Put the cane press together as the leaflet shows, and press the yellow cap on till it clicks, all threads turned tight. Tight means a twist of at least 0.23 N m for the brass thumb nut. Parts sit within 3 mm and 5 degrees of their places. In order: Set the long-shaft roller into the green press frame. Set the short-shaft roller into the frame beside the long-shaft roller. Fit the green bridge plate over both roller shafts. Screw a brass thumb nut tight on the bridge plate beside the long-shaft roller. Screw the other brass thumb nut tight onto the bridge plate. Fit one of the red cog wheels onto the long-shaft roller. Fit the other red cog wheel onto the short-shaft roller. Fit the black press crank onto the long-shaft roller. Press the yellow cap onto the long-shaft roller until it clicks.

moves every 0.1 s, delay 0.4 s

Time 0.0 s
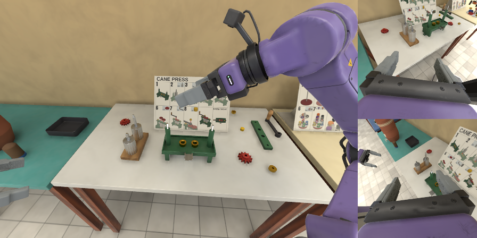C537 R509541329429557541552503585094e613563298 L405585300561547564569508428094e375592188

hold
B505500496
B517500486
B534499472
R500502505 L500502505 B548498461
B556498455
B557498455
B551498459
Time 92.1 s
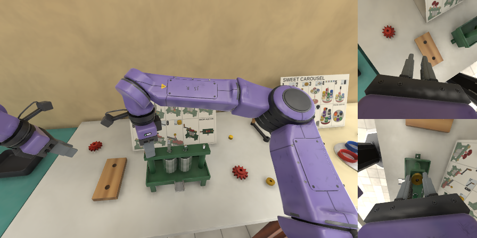C537 R479592325500600500467500595029e562547317 L414594327526589537582499443022e376555227

R500500500500577500500
R500500500500577500500
R500500500500578500500
R500500500500578500500
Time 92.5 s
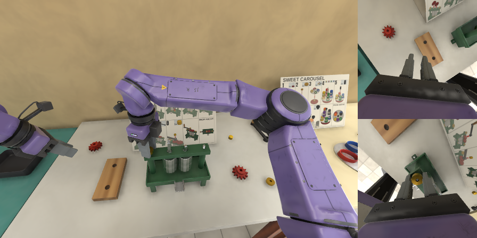C537 R479592325500600500550500587029e562549318 L414594327526589537582499443022e376555227

R500500500500578500500e499511505
R500500500500578500500
R500500500500577500500
R500500500500577500500
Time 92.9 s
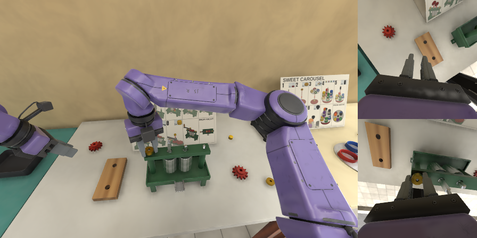C537 R479592325500600500594500534029e562551319 L414594327526589537582499443022e376555227

R501500500500575501500
R501500500500565501500
R501500500500552501500
R501500500500534500500
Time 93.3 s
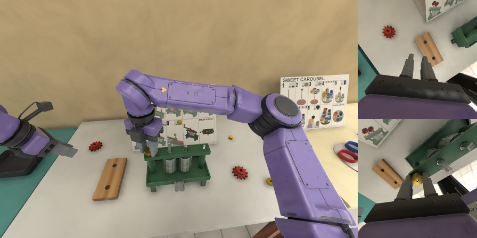C537 R479593325500600500590500456029e561554320 L414594327526589537582499443022e376555227

hold
hold
hold
hold
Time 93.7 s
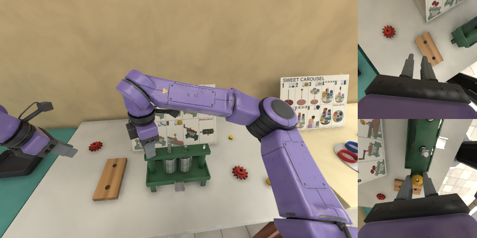C537 R479593325499600500536501407030e561557322 L414594327526589537582499443022e376555227

hold
R500500499500502500500
R500500499500505500500
R500500499500513500500
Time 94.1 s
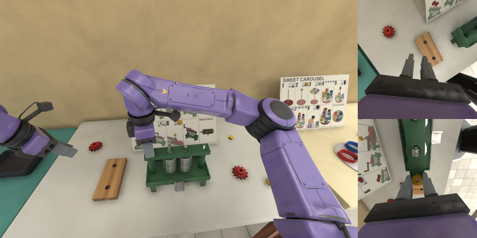C537 R479593325500600500525500403029e561557322 L414594327526589537582499443022e376555227

R500500499500520500500
R500500500500519500500
hold
hold
hold
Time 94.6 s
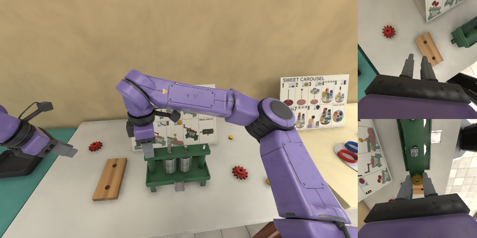C537 R479593325500600500519500402028e560557322 L414594327526589537582499443022e376555227

hold
hold
R501500500500504500500
R501500500500508500500
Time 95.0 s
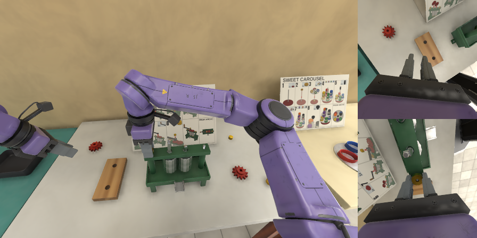C537 R479593325500600500506500400027e560558322 L414594327526589537582499443022e376555227

R501500500500517500500
R500500499500523500500
R500500499500521500500
hold
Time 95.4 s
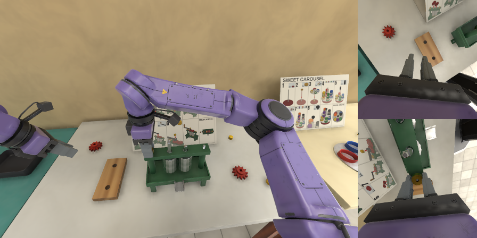C537 R479593325500600500504500400027e560558322 L414594327526589537582499443022e376555227

hold
hold
hold
hold
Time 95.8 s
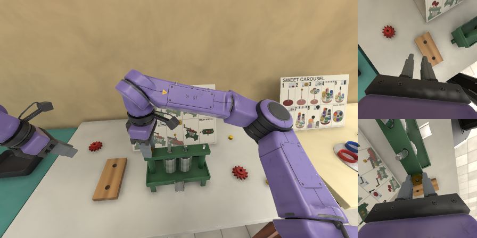C537 R479593325500600501485501401027e560559322 L414594327526589537582499443022e376555227

R501500500500502500514
hold
hold
R500499500
R500493500500499500500
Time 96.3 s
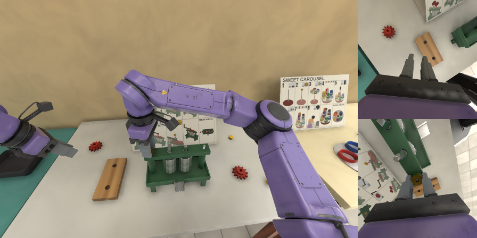C537 R479593325500600501483501401027e560559322 L414594327526589537582499443022e376555227

R500483500500498500500
R500472501499493498500
R500463505499487495500
R501464513499481493500
